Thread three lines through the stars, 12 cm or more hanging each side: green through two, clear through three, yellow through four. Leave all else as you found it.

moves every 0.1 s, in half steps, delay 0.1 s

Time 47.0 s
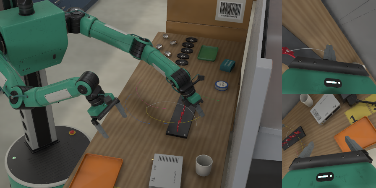C535 R474743536545589491442521421110e373735578 L571775591551585486535464413000e499734683

L525504524483472501500
L521504522486474502500
L514502517490478501500
L509500511493486498500
L501498504496494498500
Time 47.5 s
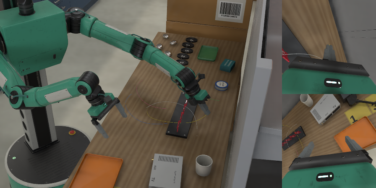C535 R474743536545589491442521421110e373735578 L577776597554583487554454429000e500735685

hold
hold
L497496503
hold
L497494503
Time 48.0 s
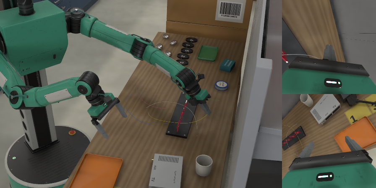C535 R474743536545589491442521421110e373735578 L578776597554583487554453430000e500735685

hold
hold
hold
L496498501500500500526
hold
hold
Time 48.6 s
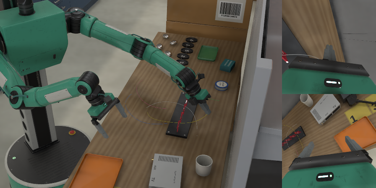C535 R474743536545589491442521421110e373735578 L578776597554583487554453430011e500735685

L497496503
L495492504500502500511
L494486502503504500500
L490474503508510501510
L484460503514518501500
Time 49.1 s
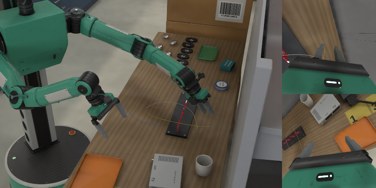C535 R474743536545589491442521421110e373735578 L577775597554583487553454428046e500734686

L482448507518524500510
L480440507520526502500
L475438508520528502506
L472440507521530500500
L471442512523528502508
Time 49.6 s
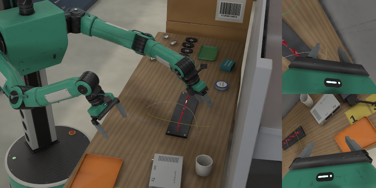C535 R474743536545589491442521421110e373735578 L573761599550586489534469411063e502727687

L466442513523528502500
L463444512523528502506
L462446514523530502500
L463448512520528502503
L466450513520526502500
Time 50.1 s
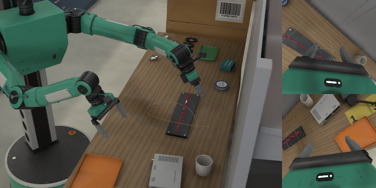C535 R474743536545589491442521421110e373735578 L564747602547588495509489401080e504720690

L469458510517522502500
L477470506511514501500
L485482504506508501500
hold
hold
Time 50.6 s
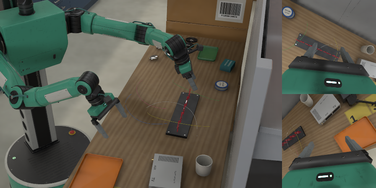C535 R474743536545589491442521421110e373735578 L559739604545589498495500400080e505717690

hold
hold
hold
L496498498
hold
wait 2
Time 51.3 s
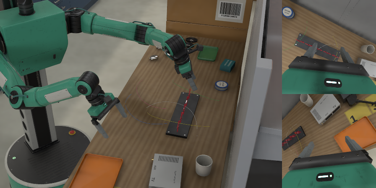C535 R474743536545589491442521421110e373735578 L559739603545589498495500400080e504717690

hold
hold
hold
hold
hold
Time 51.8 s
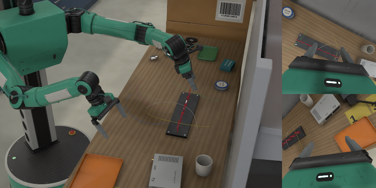C535 R474743536545589491442521421110e373735578 L559739603545589497495500400080e504717690

hold
hold
hold
hold
hold
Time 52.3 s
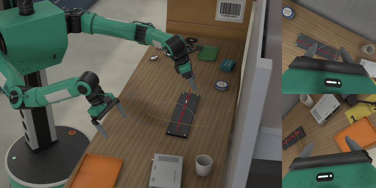C535 R474743536545589491442521421110e373735578 L559739603545589497495500400080e504717690

done
